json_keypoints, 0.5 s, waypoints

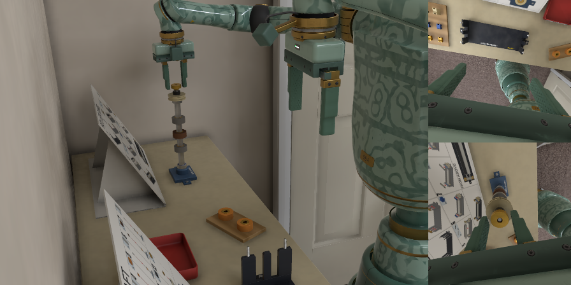R 528 -430 298, 0 -1 -100, -100 -10 1, 38. L 421 278 419, 1 -1 -100, 1 -100 1, 110. Base. Camera 722 959 671, -20 -91 -37, -97 23 -4
{"right": {"points": [529.0, -429.5, 417.8, 557.5, -427.3, 297.6, 499.4, -432.9, 297.9]}, "left": {"points": [420.0, 279.0, 538.8, 421.2, 213.3, 419.2, 420.1, 343.2, 418.3]}, "base": [0.0, 0.0, 0.000]}

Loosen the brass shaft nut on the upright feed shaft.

{"right": {"points": [529.4, -430.5, 417.6, 544.1, -455.7, 297.6, 512.2, -406.8, 297.6]}, "left": {"points": [419.8, 279.0, 538.9, 421.0, 213.2, 419.4, 419.9, 343.2, 418.5]}, "base": [0.1, 0.2, 0.000]}
